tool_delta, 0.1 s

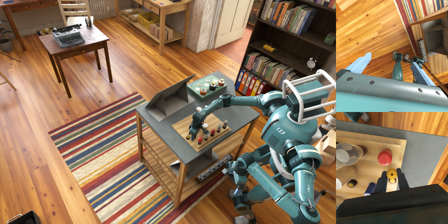R 248 1222 986, -1 100 0, -54 0 -84, 26. L 410 1074 571, 0 100 0, 1 0 100, 110. Base. Camera 1282, 4 70 71, 100 -5 0

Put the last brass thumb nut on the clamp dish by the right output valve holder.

R503472462500500511494 L500500500 B500500500
